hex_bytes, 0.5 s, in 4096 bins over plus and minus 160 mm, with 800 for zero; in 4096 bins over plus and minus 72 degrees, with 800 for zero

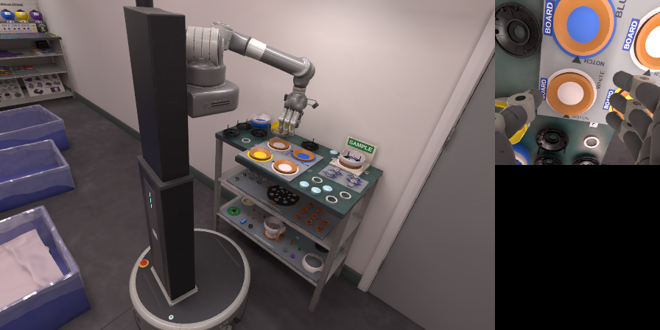R 267 536 1244, -1 100 0, -56 0 -83, 86, tips 0 -57 176, 30 52 178, 0 52 178, -30 52 178. Base. Camera 674, 5 53 85, 100 -9 0

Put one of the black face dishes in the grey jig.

9715DB9387F680B27874080082A80280080F80080080F80080080F800800800800
